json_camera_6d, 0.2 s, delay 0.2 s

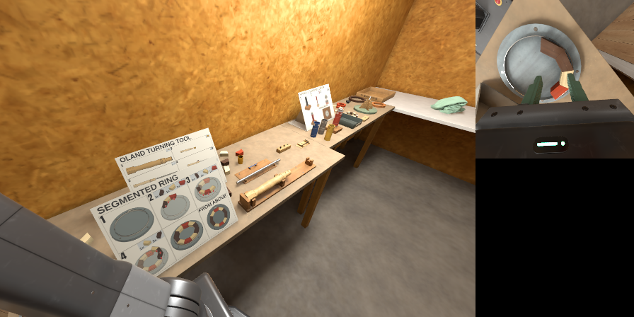R -565 352 481, 0 80 60, -100 -3 4, 44. Base. Camera 689, 0 -80 -60
{"arm": {"position": [-0.565, 0.352, 0.481], "rotation": [-0.051, 0.600, -0.798, -0.999, -0.033, 0.039], "gripper": 0.044}, "base": [0.000, 0.000, 0.000]}

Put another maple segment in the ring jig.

{"arm": {"position": [-0.567, 0.336, 0.495], "rotation": [-0.362, 0.559, -0.746, -0.932, -0.218, 0.289], "gripper": 0.044}, "base": [0.000, 0.000, 0.000]}
